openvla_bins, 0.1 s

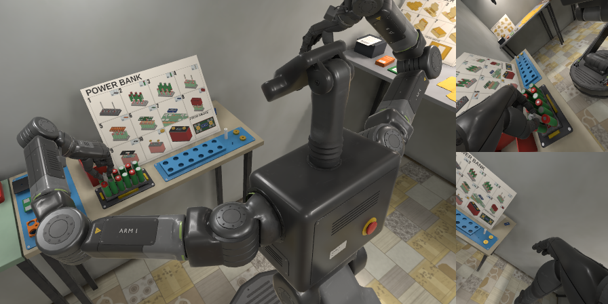R 270 -286 929, 2 74 67, -56 -55 62, 96, tips 15 -12 123, 21 106 124, 4 106 125, -13 107 122, -28 104 102. L -376 69 929, 2 74 68, -83 39 -40, 1, tips 15 -36 124, 16 -57 125, 6 -45 62, -10 -43 56, -22 -42 51. Base. Camera 761, -2 -74 -67

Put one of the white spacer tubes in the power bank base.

128 128 128 128 128 128 255 128 128 128 128 128 128 128 128 128 128 128 128 128 128 128 128 128 128 128 128 128 1 128 128 128 128 128 128 128 128 128 128 128 128 128 128 128 128 128 128
